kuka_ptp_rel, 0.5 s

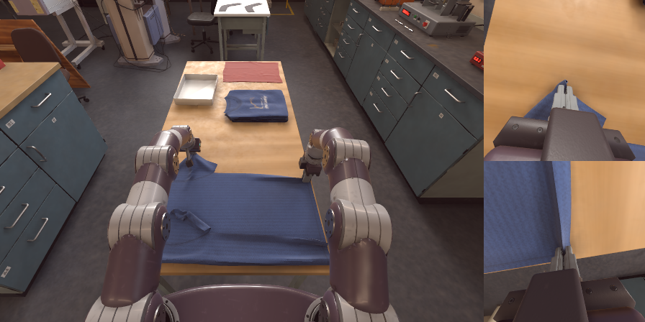R joints 9 66 7 57 1 49 -99, 596 -270 823, 1 1 -100, 100 0 1, 7. L joints 3 74 3 46 0 28 -3, 731 222 846, 48 3 -88, 0 -100 -3, 4. Torso joints 696. Base. Head 0 48. Camera 24 0 1571, 67 0 -75, 0 -100 0

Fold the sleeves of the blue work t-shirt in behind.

R: PTP_REL {A1 0.40, A2 -8.13, A3 3.20, A4 8.11, A5 0.76, A6 -5.87, A7 -1.00}
L: PTP_REL {A1 0.22, A2 -16.87, A3 5.52, A4 15.79, A5 0.31, A6 -5.69, A7 -0.45}
L: GRIP(6.2)
